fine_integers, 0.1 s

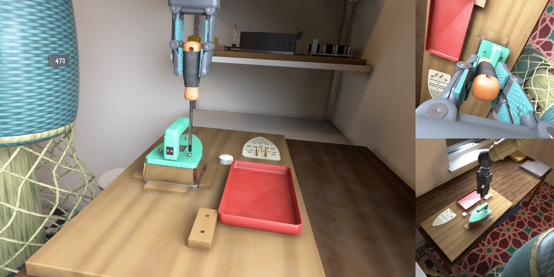R 602 -102 244, -1 1 -100, -98 -22 0, 31. Camera 798 -593 280, -29 90 -31, 94 32 5
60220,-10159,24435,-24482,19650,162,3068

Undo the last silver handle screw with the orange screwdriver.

60302,-10119,24496,-19166,24894,31,2110
